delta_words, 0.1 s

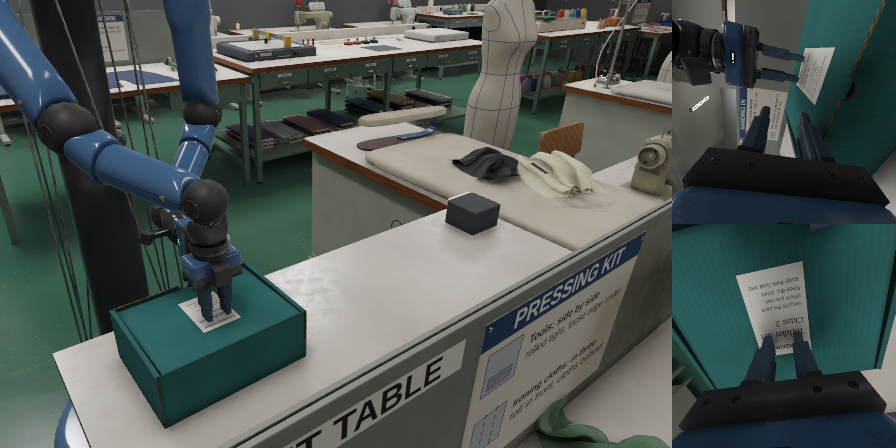R -207 590 776, 0 100 0, 78 0 63, 27. L -237 567 901, 63 11 -77, -7 99 9, 39. Base. Camera 724, 1 46 89, 100 -3 0

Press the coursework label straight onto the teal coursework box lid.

R left 13 up 1 away 17 tipaway 0 open 1 L right 35 up 8 away 28 tipnear 1 ccw 1 tipright 1 open 2 B500500500
